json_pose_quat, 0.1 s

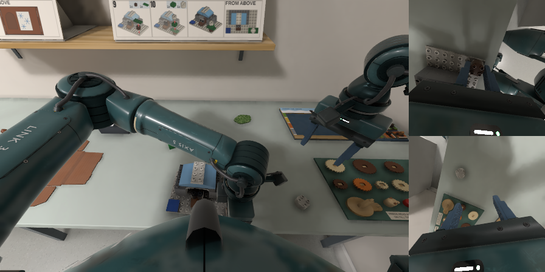R 355 -288 155, 0 -2 -100, 78 62 -1, 71. L 260 -73 26, 0 0 -100, -100 5 0, 30. Base. Head 0 46. Camera 109 1 455, 70 0 -72, 0 -100 0
{"right": {"position": [0.355, -0.288, 0.155], "rotation": [0.005, 0.434, 0.901, -0.008], "gripper": 0.071}, "left": {"position": [0.260, -0.073, 0.026], "rotation": [0.002, 0.689, -0.725, 0.001], "gripper": 0.030}, "base": [0.000, 0.000, 0.000], "head": [0.000, 0.799]}

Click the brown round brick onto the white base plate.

{"right": {"position": [0.356, -0.288, 0.155], "rotation": [0.004, 0.434, 0.901, -0.008]}, "left": {"position": [0.260, -0.073, 0.019], "rotation": [0.003, 0.689, -0.725, -0.001], "gripper": 0.000}}
